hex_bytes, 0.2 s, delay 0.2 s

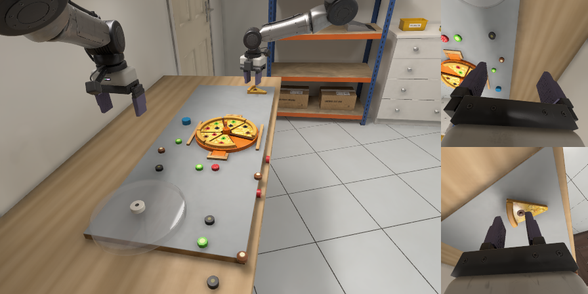R 112 427 1172, 0 100 0, 84 0 -55, 39. L -272 297 671, 0 100 0, -95 0 30, 94. Base. Camera 495, -3 54 84, 100 6 0

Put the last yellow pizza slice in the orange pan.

7F780684D800800800964800800800800800800000800800800
